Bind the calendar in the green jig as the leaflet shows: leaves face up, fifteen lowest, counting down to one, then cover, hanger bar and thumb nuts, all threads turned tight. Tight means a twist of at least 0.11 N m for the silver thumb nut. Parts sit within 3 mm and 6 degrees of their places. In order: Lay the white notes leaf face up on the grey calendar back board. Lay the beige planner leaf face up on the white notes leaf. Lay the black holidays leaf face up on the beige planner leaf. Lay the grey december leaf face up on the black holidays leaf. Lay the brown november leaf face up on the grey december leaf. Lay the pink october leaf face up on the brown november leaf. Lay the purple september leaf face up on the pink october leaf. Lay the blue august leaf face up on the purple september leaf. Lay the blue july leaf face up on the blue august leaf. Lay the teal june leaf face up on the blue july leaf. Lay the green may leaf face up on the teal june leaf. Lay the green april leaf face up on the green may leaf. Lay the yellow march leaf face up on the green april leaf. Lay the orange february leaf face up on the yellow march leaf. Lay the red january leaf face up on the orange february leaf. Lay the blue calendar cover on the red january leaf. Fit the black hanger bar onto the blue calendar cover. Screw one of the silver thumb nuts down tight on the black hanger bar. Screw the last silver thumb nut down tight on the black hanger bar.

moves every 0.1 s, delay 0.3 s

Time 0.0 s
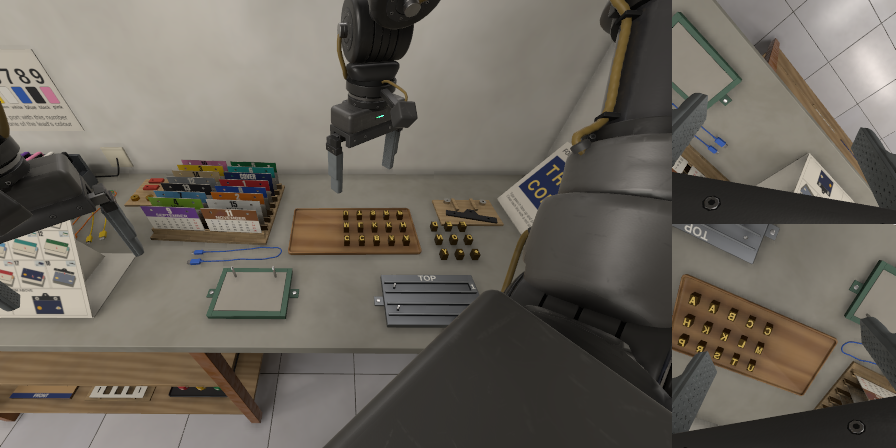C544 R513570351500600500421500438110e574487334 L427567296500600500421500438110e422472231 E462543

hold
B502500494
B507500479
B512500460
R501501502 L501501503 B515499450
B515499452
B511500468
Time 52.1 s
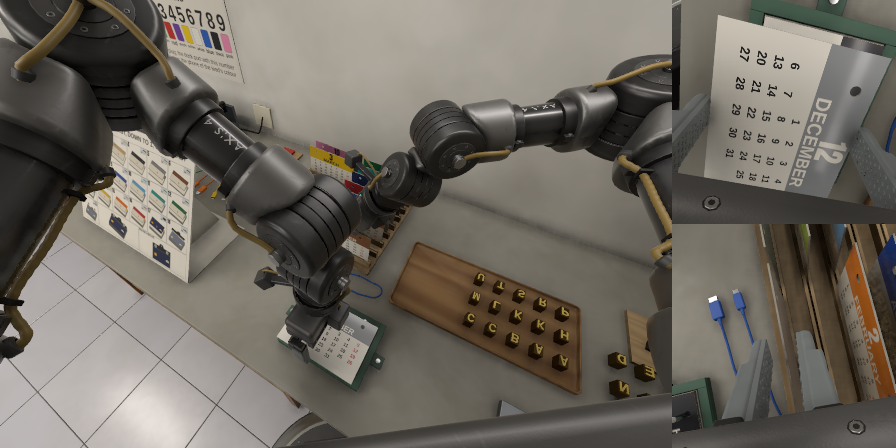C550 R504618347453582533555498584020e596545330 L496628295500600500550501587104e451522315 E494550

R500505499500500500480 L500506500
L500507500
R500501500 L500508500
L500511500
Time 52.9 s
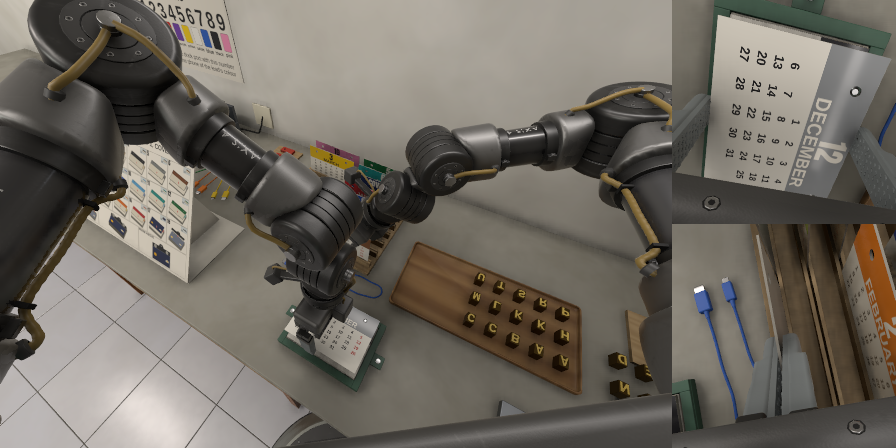C550 R503624347453582533555498584001e596550330 L497634298500600500550500587104e451528317 E494550

R500500500 L500505500500500500510
R500494500
R500486500
R499471500e499475499
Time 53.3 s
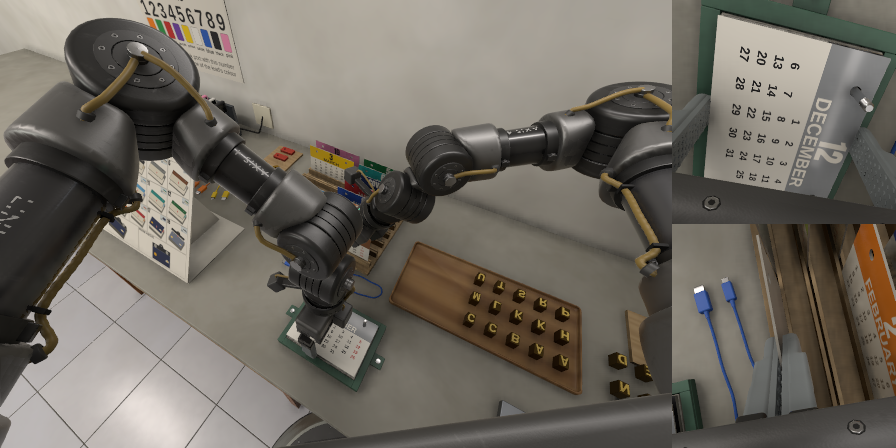C550 R503624347453582533555498584001e596550330 L497640298500600500550500587104e452533317 E494550

R500459500e500464497
R499451500
R500451499 L500498499
R499451501499500500500 L500490500
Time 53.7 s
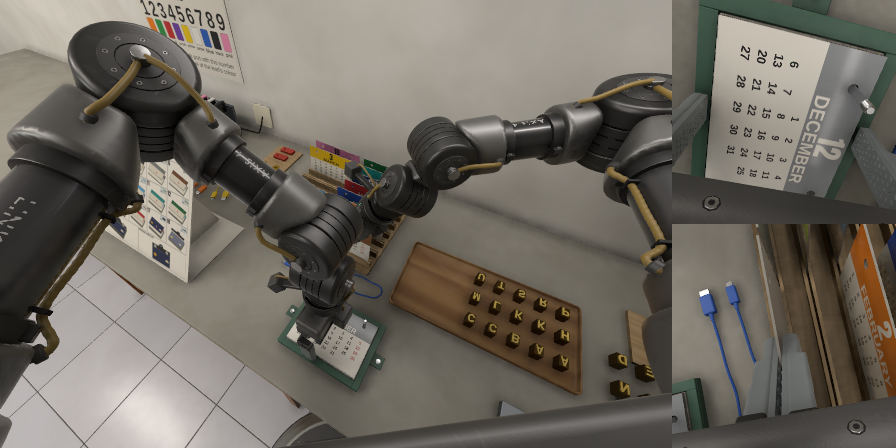C550 R503617347453582533555498584001e596542329 L497640298500600500550500587110e452533317 E494550

R499455502497500502500 L500480501
R498468506492500505500 L499466508503500498500e488468494
R497484509488499507500 L497456518507500496500e481459491
R496497511486499508500 L496456532511500493500e473460490
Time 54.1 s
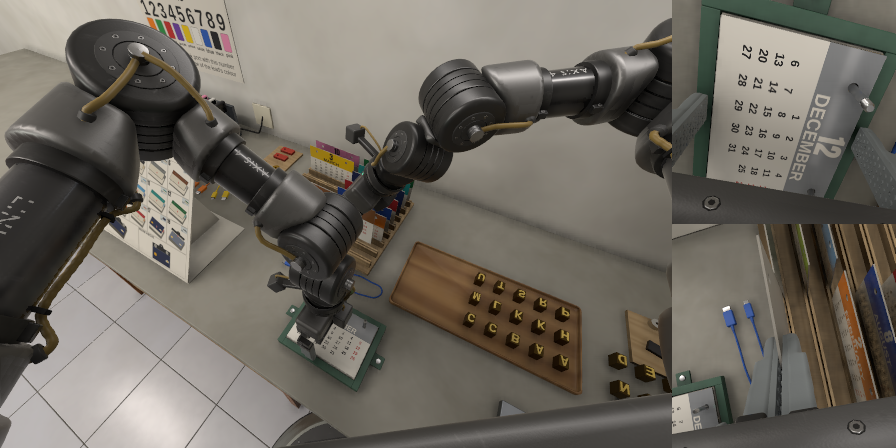C550 R503598347453582532555499584001e597528327 L497638298500600500550500587110e452530317 E494550

R495502512486499509500 L495463543515500491500
R495503512486500510500 L493467550517501490500
R495504512486500510500 L493468551518501490500
R496503511486500510500 L493467551518501490500
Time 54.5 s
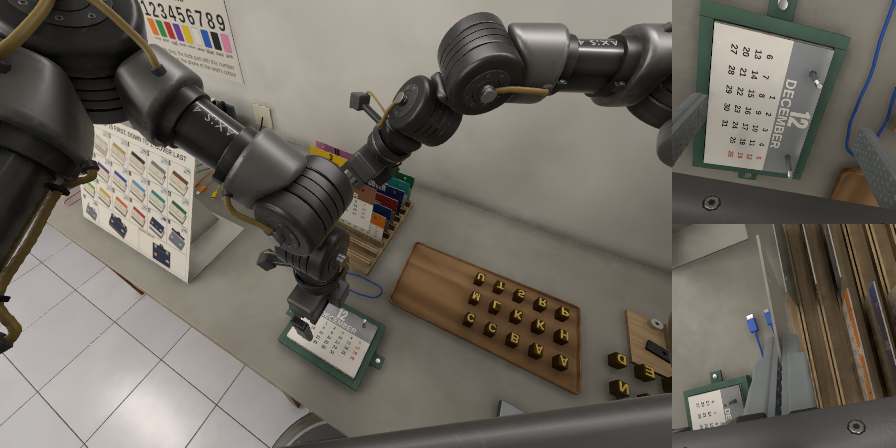C550 R502592351445581519553517583001e601532326 L496622307507599510549488586110e442516314 E494550

R496503511486499509500 L494467550518500489500
R496502511486499509500 L494466550518500489500e462495493
R495502512486499509500 L494466550518501489500e463497492
R496502512486500509500 L493466551519501490500
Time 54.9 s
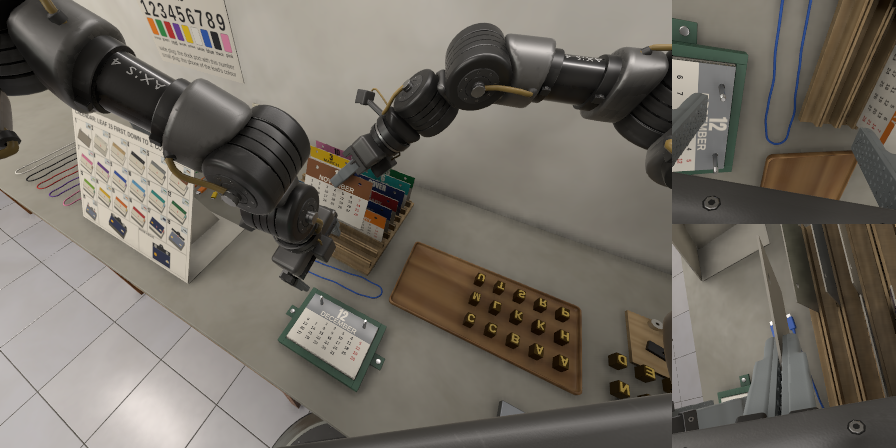C550 R501594355435576504550539578001e603539326 L493610326520592533547461579110e427511311 E494550

R496502511486500509500 L494469550518501490500
R497502509489500508500 L499483542513500492500
R498501507492500506500 L503498532508500495500
R498501504495500504500 L506506520
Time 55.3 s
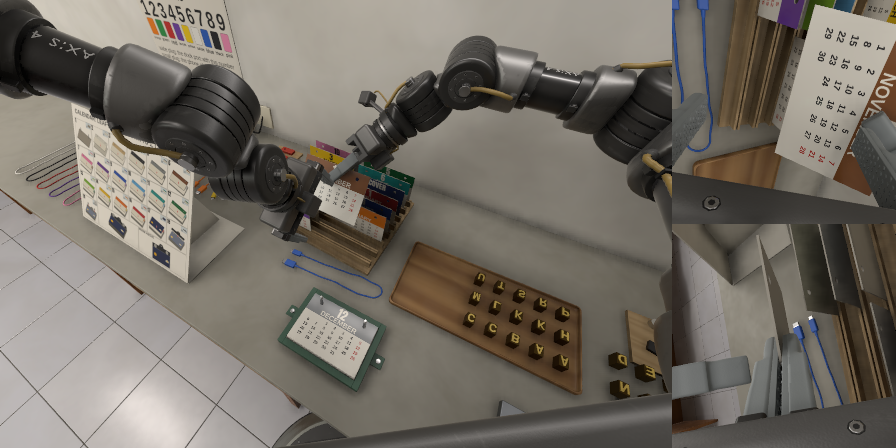C550 R499594360426567489543559568001e601545328 L491596346533578554541437566110e413511308 E494550

R499500502497500502500 L505506510502500499500
R500500501498500501500 L503503503
R500499500 L501501500
hold
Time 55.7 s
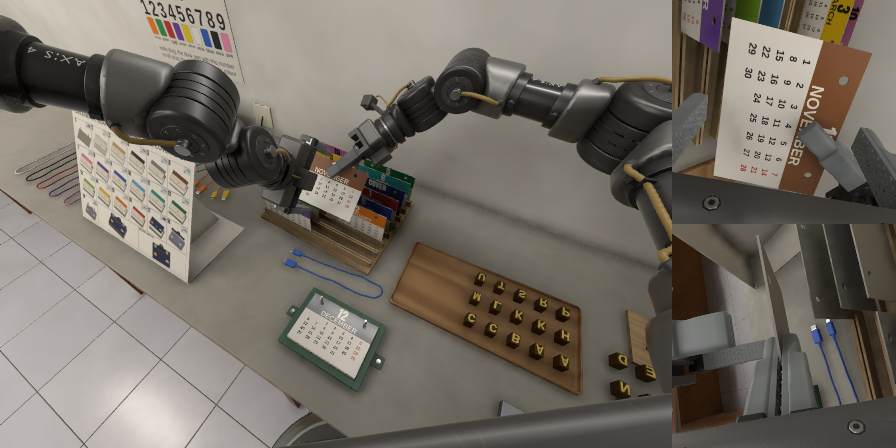C550 R498595362422559482538569562001e599549328 L492595357537570561537429560110e410517310 E494550

hold
hold
L502505503
L504509506500501500500
